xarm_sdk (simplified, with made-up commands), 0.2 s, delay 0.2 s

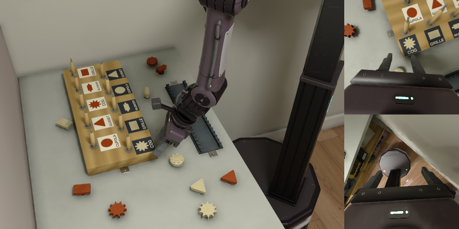R 278 -131 988, 0 0 -100, 0 -100 0, 110. L 225 536 875, 46 19 -87, 38 -92 0, 52. Base. Camera -206 1250 1788, 34 -64 -69, -88 -48 0
right.set_servo_cartesian([277.8, -130.5, 988.4, 179.9, 0.1, 0.0])
right.set_gripper_position(850)
left.set_servo_cartesian([224.5, 536.1, 875.1, -179.8, -30.0, 22.3])
left.set_gripper_position(403)
base.move(0.0, 0.0, 0.0)

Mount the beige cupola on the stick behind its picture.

right.set_servo_cartesian([277.8, -130.6, 988.4, 180.0, 0.1, 0.0])
left.set_servo_cartesian([178.9, 522.2, 871.2, -179.9, -14.3, 23.4])
left.set_gripper_position(491)
base.move(0.0, -0.1, 0.0)
